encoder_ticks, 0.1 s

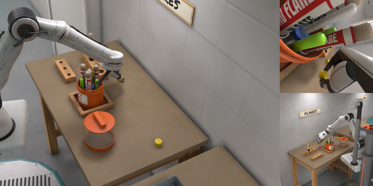R joints -11 27 103 -101 -58 37, 644 269 76, 49 21 -85, -41 91 -1, 14, tips 21 40 176, 22 90 178, 9 62 99, -14 57 88, -30 57 80. Torso joints 421. Camera 409 -1142 1192, 18 74 -65, 98 -20 5
1926,2361,3217,895,1393,2470,14,21,40,176,22,90,178,9,62,99,-14,57,88,-30,57,80,421

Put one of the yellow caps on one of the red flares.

1926,2295,3221,861,1368,2555,0,21,44,176,22,87,178,9,62,98,-14,58,87,-29,56,79,421
